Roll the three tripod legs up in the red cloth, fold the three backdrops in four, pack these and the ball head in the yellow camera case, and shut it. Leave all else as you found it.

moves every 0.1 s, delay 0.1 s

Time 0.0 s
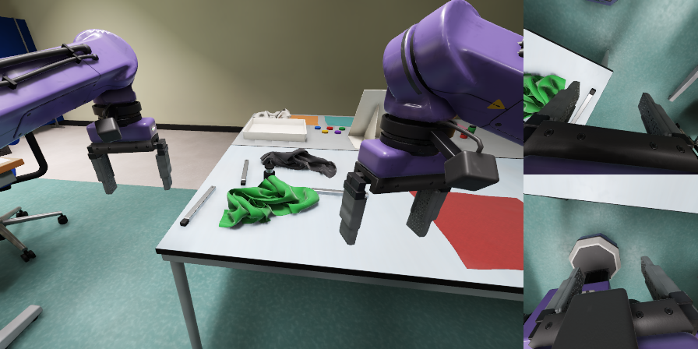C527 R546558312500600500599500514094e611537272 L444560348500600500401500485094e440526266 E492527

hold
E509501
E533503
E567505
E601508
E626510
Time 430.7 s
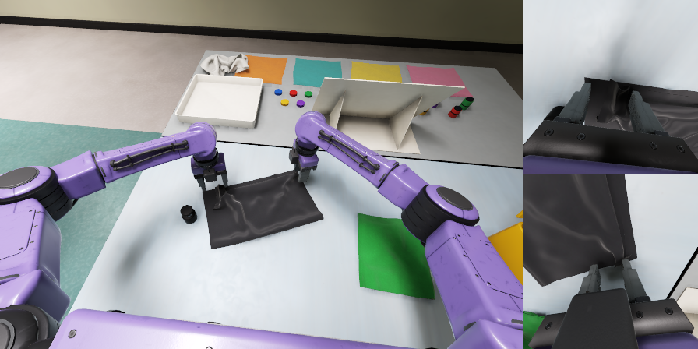C554 R537662365499600500478500598037e584598296 L465662354500600500598500522062e403590301 E506554

R500480501500500500503 L499481499
R500484501 L500485499
R500489500 L500490500
L500494500
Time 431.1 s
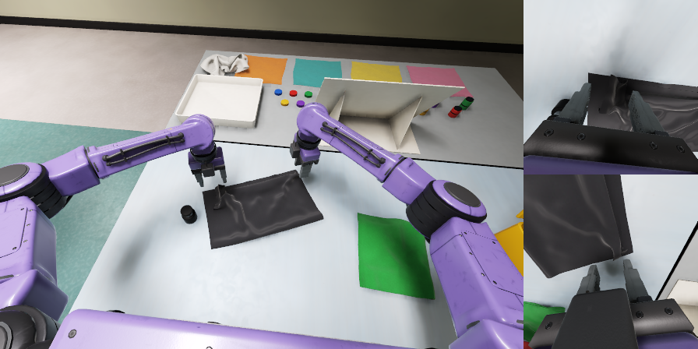C554 R537656365499600500478500598040e585596296 L465656354500600500598500522062e402588300 E506554

hold
hold
hold
R499500498500502500500 L501500500
R499500495500504500503 L502500501
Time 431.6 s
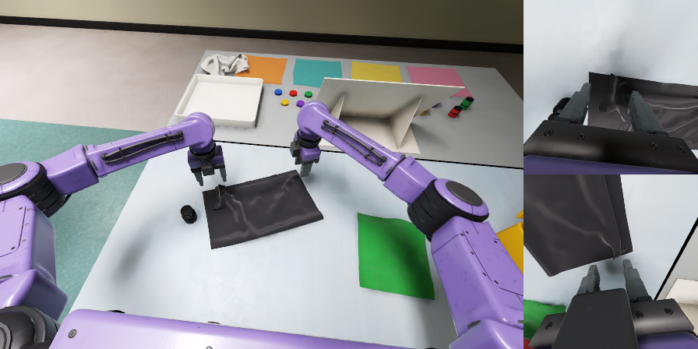C554 R537655365499600500478500598040e586595297 L465655354500600500598500522062e402587300 E506554

R498500489500509500500 L504500502
R498500484500513500500e512503495 L507500502500499500503
R497500478500517499500e515503494 L509500502
R495500475500519499506e515504493 L512500502500499500500
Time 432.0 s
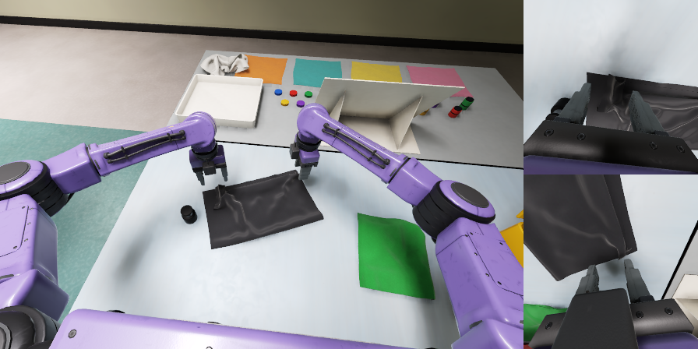C554 R536655361499600500488500599043e588595296 L466656354500600500597500522065e403587301 E506554

R494500474500521500500 L513501503500499500500
R493500474500522500500 L513501503500498500500
R493501474499522500500 L513502503
R492500474499522500506 L514502503
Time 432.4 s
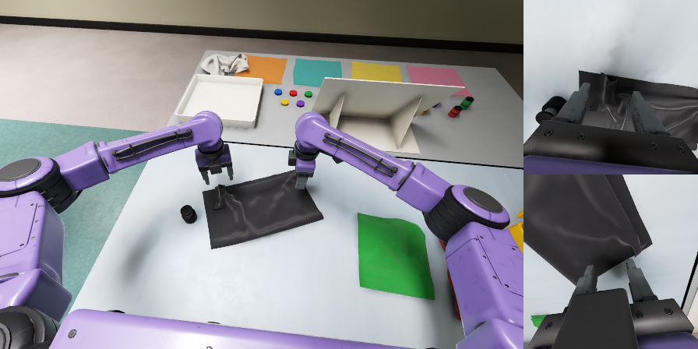C554 R534655353500600501512499599049e593595294 L470656355500600500597500524065e406587303 E506554

R491501475499521500500 L514502503500499500503
R490500476500522500500e507499497 L515502502
R490501476500522500500e506500497 L515502502500498500500
R490501476499522500505e504500498 L515502502
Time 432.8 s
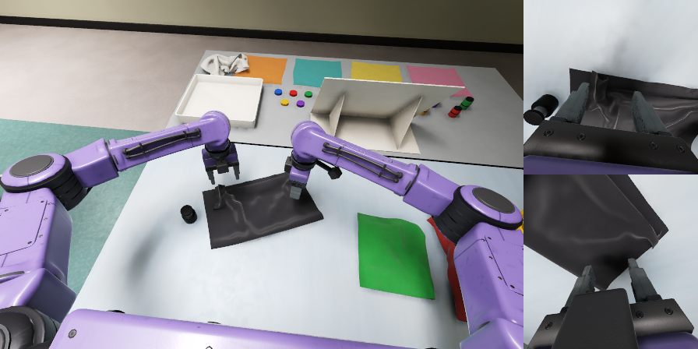C554 R531655345500600501536499593055e596594293 L475657356500600499597500525068e409587305 E506554

R490501477499521500500e503498499 L515502502
R489501478499521500500e502497500 L516502502500499500500
R486501478500522500500e499498501 L517503502
R483502478500522500504e497499502 L519503502500499500500
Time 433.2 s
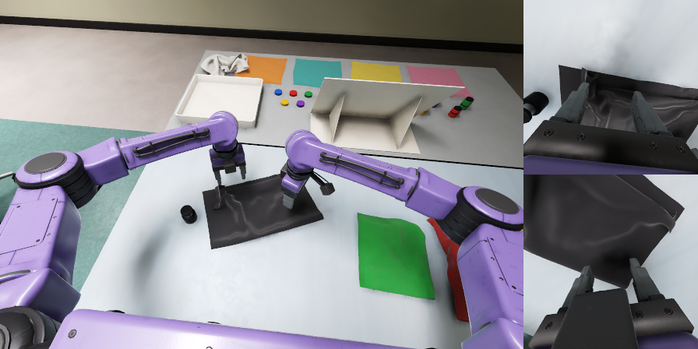C554 R528656338500600500557500582060e598594292 L480657357500600499596501526068e413588307 E506554

R479503478500522500500 L521504502
R475504478500521500500 L522504502
R473506479500522500500 L523505502e519506505
R472507480500522500504 L522505502501499500503e518507504
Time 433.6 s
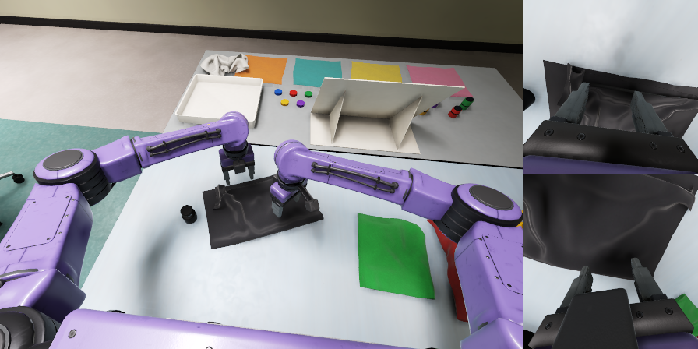C554 R521657330500600500576499565064e596593293 L487659358499600499596501527068e419588309 E506554

R474509482500522500500 L520507501
R475509483500521501500e484505505 L519507501
R479511486500521500500e484506504 L516509500
R483513489500521500500 L513511500
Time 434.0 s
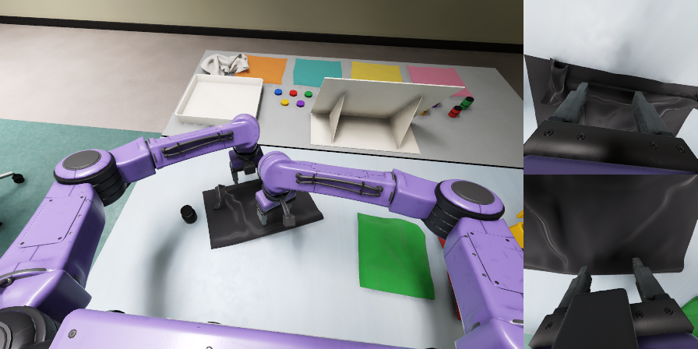C554 R512659325501600500589499545068e591593295 L493661358499600500596501528071e425590311 E506554

R488519492500516500500 L509516500
R492523494500510501500 L505521500
R495523496 L502521500
R498518498e497511497 L501517499
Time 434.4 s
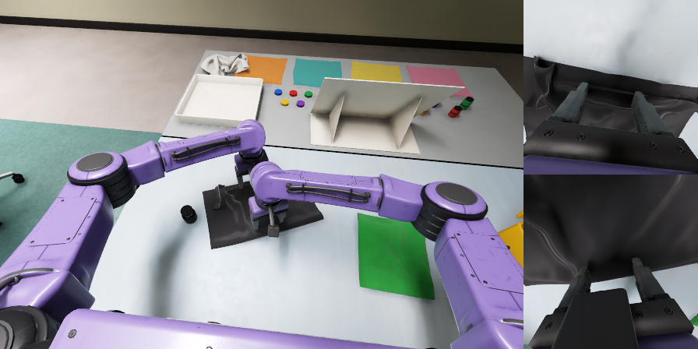C554 R508666322501600500596500529068e587596296 L496666358499600500596501528071e429593311 E506554

R499511499e498508498 L500510499
R500505500500500500500e500505498 L500505499500500500497
hold
R500500500
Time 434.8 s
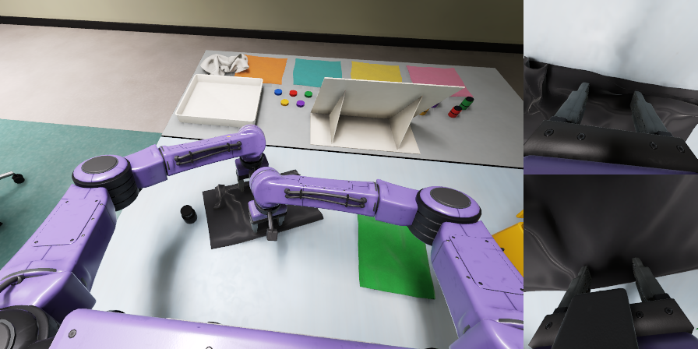C554 R508669322500600500596500528068e586599295 L496669358499600500596501528068e430594311 E506554

hold
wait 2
L500500500500500500503
hold
L500500500500500500497
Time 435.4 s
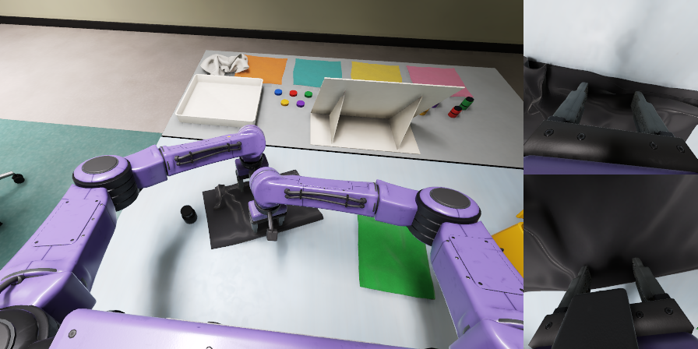C554 R508669322500600500596500528068e586599295 L496670358499600500596501528071e430595311 E506554

hold
hold
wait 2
R500501499 L500501503
R500502498 L499502505500500500503
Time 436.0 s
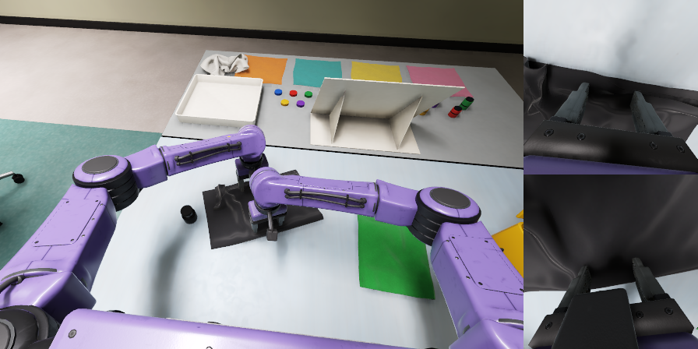C554 R508669322500600500596500528068e586599295 L496670358499600500596501528068e430595311 E506554

R500503498 L499502505
L499501503500500500497
hold
hold
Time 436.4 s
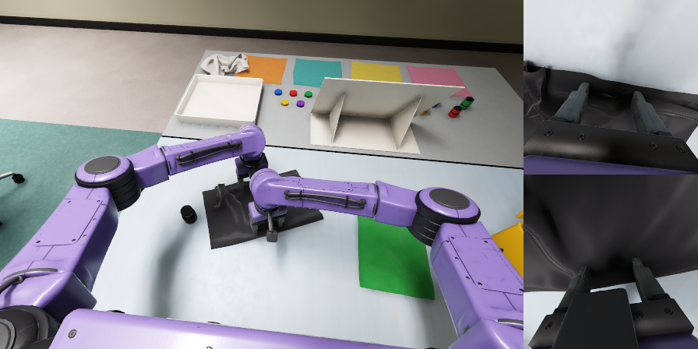C554 R508670321500600500596500528068e586599295 L496670359499600500596501528068e431595311 E506554

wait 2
L500501500
R500501500 L500502500500500500503
R500502500 L500503500
R500504500 L500504500
R500504500 L500505500500500499497
